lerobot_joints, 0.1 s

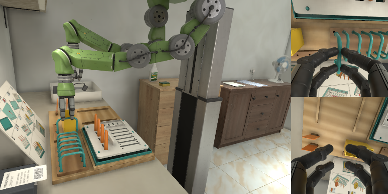R joints 11 -5 73 48 113 156 -2, 520 -282 1051, 0 0 -100, -26 97 0, 21, tips 19 -18 147, 18 19 146, -18 18 147, -18 -19 146. L joints -26 31 32 29 31 -116 -26, 588 -14 934, 1 14 -99, 0 99 14, 2, tips 18 9 146, 18 -9 146, -18 -9 146, -18 9 146. Torso joints 815. Base. Camera 653 816 1274, -45 -85 -28, -89 45 7
{"right_j1.pos": 10.8, "right_j2.pos": -5.5, "right_j3.pos": 73.2, "right_j4.pos": 48.2, "right_j5.pos": 113.4, "right_j6.pos": 155.6, "right_j7.pos": -2.3, "right_grip.pos": 17, "right_thumb_x.pos": 18.7, "right_thumb_y.pos": -18.3, "right_thumb_z.pos": 146.7, "right_index_x.pos": 18.4, "right_index_y.pos": 18.8, "right_index_z.pos": 146.4, "right_middle_x.pos": -18.4, "right_middle_y.pos": 18.0, "right_middle_z.pos": 146.7, "right_ring_x.pos": -18.4, "right_ring_y.pos": -18.5, "right_ring_z.pos": 146.5, "left_j1.pos": -26.0, "left_j2.pos": 30.8, "left_j3.pos": 31.7, "left_j4.pos": 29.3, "left_j5.pos": 31.2, "left_j6.pos": -115.9, "left_j7.pos": -25.9, "left_grip.pos": 2, "left_thumb_x.pos": 18.5, "left_thumb_y.pos": 9.1, "left_thumb_z.pos": 146.2, "left_index_x.pos": 18.4, "left_index_y.pos": -9.3, "left_index_z.pos": 146.1, "left_middle_x.pos": -18.4, "left_middle_y.pos": -9.4, "left_middle_z.pos": 146.1, "left_ring_x.pos": -18.4, "left_ring_y.pos": 8.7, "left_ring_z.pos": 146.2, "t1.pos": 815.5, "forward.pos": 0.0, "left.pos": 0.0, "turn_left.pos": 0.0}

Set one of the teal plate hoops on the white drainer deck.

{"right_j1.pos": 10.7, "right_j2.pos": -5.6, "right_j3.pos": 73.2, "right_j4.pos": 48.3, "right_j5.pos": 113.4, "right_j6.pos": 155.5, "right_j7.pos": -2.2, "right_grip.pos": 17, "right_thumb_x.pos": 18.7, "right_thumb_y.pos": -18.3, "right_thumb_z.pos": 146.7, "right_index_x.pos": 18.4, "right_index_y.pos": 18.2, "right_index_z.pos": 146.1, "right_middle_x.pos": -18.4, "right_middle_y.pos": 17.5, "right_middle_z.pos": 145.9, "right_ring_x.pos": -18.4, "right_ring_y.pos": -18.6, "right_ring_z.pos": 146.4, "left_j1.pos": -25.2, "left_j2.pos": 17.6, "left_j3.pos": 47.7, "left_j4.pos": 34.9, "left_j5.pos": 39.3, "left_j6.pos": -129.7, "left_j7.pos": -19.7, "left_grip.pos": 0, "left_thumb_x.pos": 18.4, "left_thumb_y.pos": -1.4, "left_thumb_z.pos": 141.3, "left_index_x.pos": 18.4, "left_index_y.pos": 6.2, "left_index_z.pos": 138.6, "left_middle_x.pos": -18.4, "left_middle_y.pos": 6.5, "left_middle_z.pos": 138.4, "left_ring_x.pos": -18.4, "left_ring_y.pos": -7.3, "left_ring_z.pos": 138.3, "t1.pos": 815.7, "forward.pos": 0.0, "left.pos": 0.0, "turn_left.pos": 0.0}
